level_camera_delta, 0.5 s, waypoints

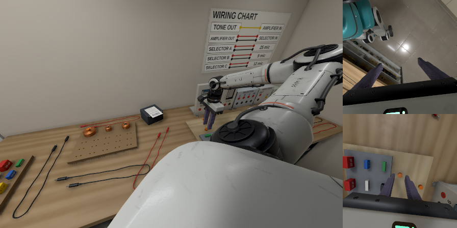R 217 446 527, 0 100 0, -29 0 96, 36. L -324 214 -299, 0 100 0, -44 0 -90, 128. Base. Head -64 35. Camera 1356, 0 57 82, 100 0 0

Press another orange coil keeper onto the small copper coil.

R500526500 L500500500 B500500500 E500500
